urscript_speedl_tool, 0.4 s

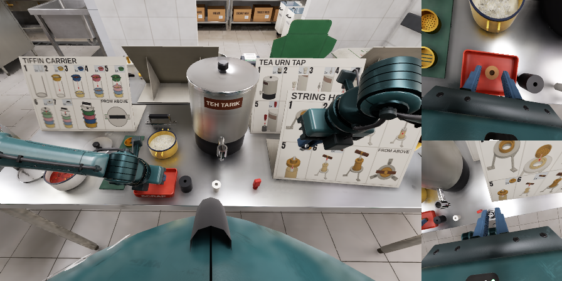R 233 319 284, 0 92 38, 100 0 -1, 16. L -183 514 301, 5 90 42, 99 0 -11, 46. Base. Head 0 48. Camera 560, 0 74 67, 100 0 0

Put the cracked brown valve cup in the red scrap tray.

speedl(in_tool([0.000, 0.000, 0.000, 0.00, 0.00, 0.00]), a=5) # right
rq_move(233) # right
speedl(in_tool([0.022, 0.000, -0.048, 0.00, 0.00, 0.00]), a=5) # left
rq_move(149) # left
set_base([0.000, 0.000, 0.000])
set_head([0.00, 0.00])
